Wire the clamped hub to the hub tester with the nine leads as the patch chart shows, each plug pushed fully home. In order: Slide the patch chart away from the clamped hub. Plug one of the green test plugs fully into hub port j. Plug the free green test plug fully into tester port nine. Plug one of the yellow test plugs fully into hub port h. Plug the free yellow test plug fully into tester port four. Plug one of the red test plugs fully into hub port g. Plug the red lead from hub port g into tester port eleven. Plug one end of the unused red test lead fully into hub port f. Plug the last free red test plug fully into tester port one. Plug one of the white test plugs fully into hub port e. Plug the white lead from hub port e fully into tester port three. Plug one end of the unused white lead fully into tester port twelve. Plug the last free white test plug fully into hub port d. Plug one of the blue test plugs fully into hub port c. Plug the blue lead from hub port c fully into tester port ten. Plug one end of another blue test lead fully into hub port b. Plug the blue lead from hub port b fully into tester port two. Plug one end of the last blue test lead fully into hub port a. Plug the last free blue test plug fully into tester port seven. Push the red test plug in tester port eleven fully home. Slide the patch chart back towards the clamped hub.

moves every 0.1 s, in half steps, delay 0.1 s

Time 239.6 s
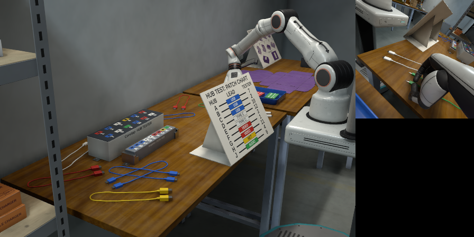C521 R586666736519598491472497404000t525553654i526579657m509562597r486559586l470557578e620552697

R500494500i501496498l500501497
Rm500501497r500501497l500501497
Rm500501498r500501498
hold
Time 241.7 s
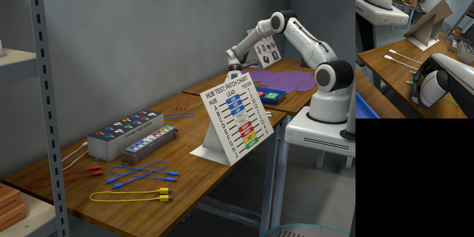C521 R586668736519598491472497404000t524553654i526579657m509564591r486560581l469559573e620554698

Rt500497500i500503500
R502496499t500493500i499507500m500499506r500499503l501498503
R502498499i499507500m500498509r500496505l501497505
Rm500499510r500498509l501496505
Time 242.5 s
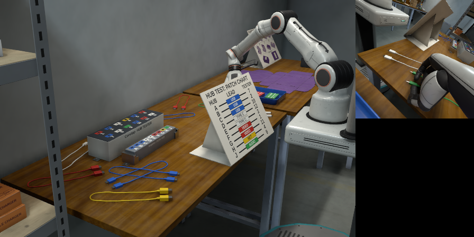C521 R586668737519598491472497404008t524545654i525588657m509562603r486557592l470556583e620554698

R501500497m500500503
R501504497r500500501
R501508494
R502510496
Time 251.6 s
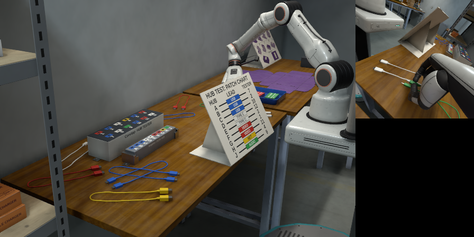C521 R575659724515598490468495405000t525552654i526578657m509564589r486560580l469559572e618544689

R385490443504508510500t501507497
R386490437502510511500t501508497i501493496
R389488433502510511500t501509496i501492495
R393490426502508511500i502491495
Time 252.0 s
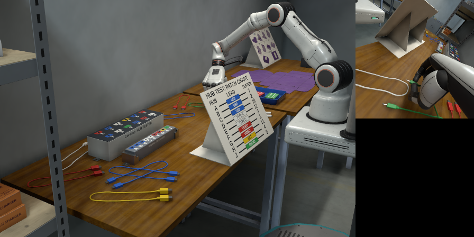C521 R549657712510599491462496408000t525552654i526578656m509564589r486560580l469559572e609544682

R398488418504508510500t501510496i502490495
R400488414504508510500
R404490412502508511500
R408490404503508512500
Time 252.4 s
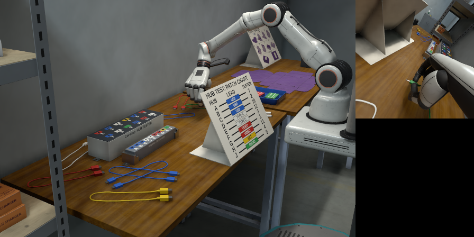C521 R526655694505600493457496410000t525552654i526578657m509564589r486560580l469559572e602543673

R415490400505508511500
R419488395504508510500
R422490393501508509500
R428490394502508511500
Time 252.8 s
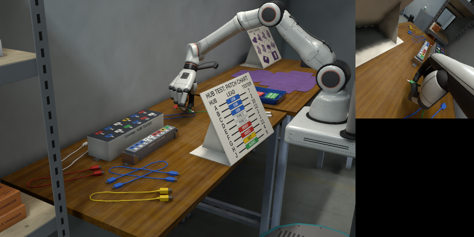C521 R507653672500600495452496412000t525552654i526578657m509564589r486560580l469559572e597541662

R433490391504508510500
R438488383504508510500
R444488379502508511500
R450490380502508511500
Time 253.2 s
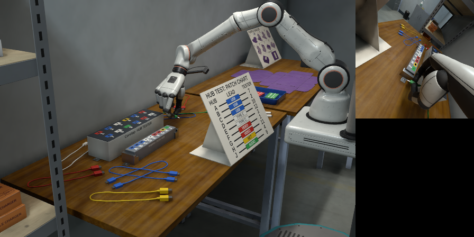C521 R491652648495600498448496415000t525552654i526578657m509564589r486560580l469559572e593539650

R450490377503506508500
R456490379503506508500
R464490381503506508500
R473490380503506508500
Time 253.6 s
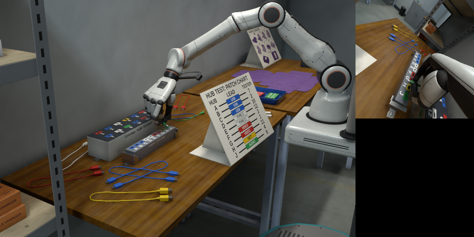C521 R481650622492600500444496417000t525552654i526578657m509564589r486560580l469559572e591539638

R475490379503506508500
R478494384503506508500
R479498392503506508500
R486508426
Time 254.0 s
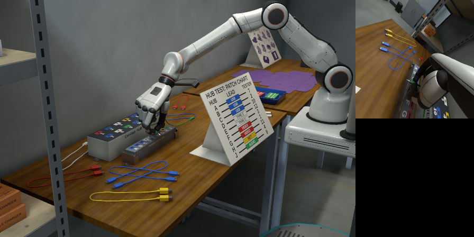C521 R474649596488599503440496420000t525552654i526578657m509564589r486560580l469559572e590540626

R492518462
R497514488498502504500
R501502497t501509496i501491496
Rt501508496i501492496r500501499
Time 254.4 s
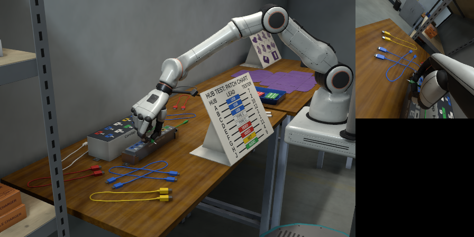C521 R472652588486599504439495421000t525552654i526578657m509564589r486561580l469559572e589542624

Rt501505498i501495498m500501499
Rt501504498i501496498
hold
R502504503
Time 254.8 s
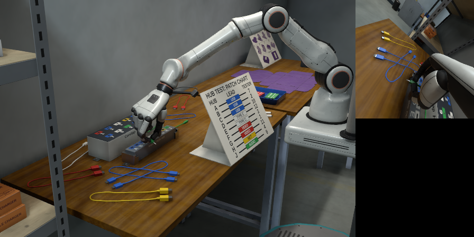C521 R472652588486599503439494421000t525552654i526578657m509565588r486561579l469559572e589541624

R500514504
R499522506502500499500
R499524506
R499522503
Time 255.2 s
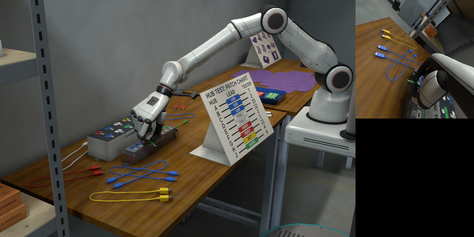C521 R472656589487599504439495421000t525552654i526578657m509565588r486561579l469559572e587544624

R500520504499500498500
R499516503498500497500
R501514502498500497500t500505498
R501516502496500493500t500506498i501494497
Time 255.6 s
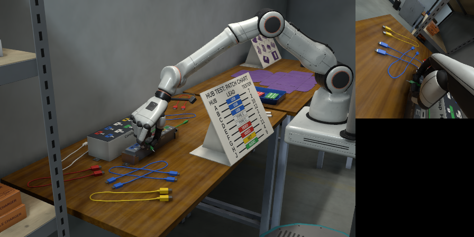C521 R471660589488599503439495421000t526552654i526578657m509565588r486561579l469559572e585547624

R499514503494500490500
R498510504494500490500t500505498i500495498
R499510503494500490500
R504506500496500493500t500506498i501494497
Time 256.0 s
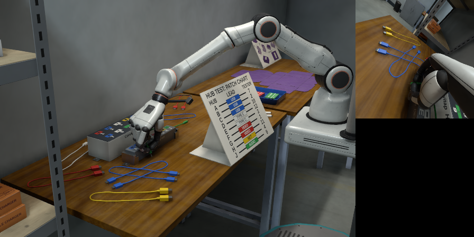C521 R471664589495600499439497421000t526552654i526578657m509565588r486561579l469559572e581552626

R511504498498500497500t500508497i502492496
R517500494t500509497i502491495
R521498492t500510496i502490494
R516482492i502489494
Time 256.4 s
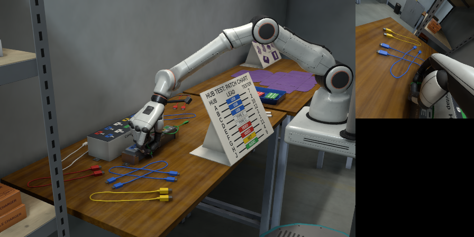C521 R473664588498600497439497421000t525553654i526578657m509565588r486561579l469559572e582551625

R510460496
R498434501501506502500
R485418507502514503500
R465418515504526507500
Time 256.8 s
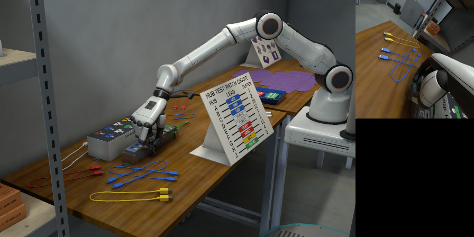C521 R473654588497600498436496423000t525553654i527578657m509565588r486561579l469559572e586545625

R445430525508538509500
R436438534511544510500
R444444538512544511500
R455448541512540511500
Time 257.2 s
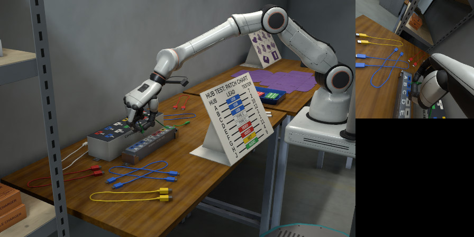C521 R461640594492600505417496444000t525553654i527578657m509565588r486561579l469559572e589542623

R460450542514540510500
R470458545513540509500
R477464550514540508500
R482468554516540506500
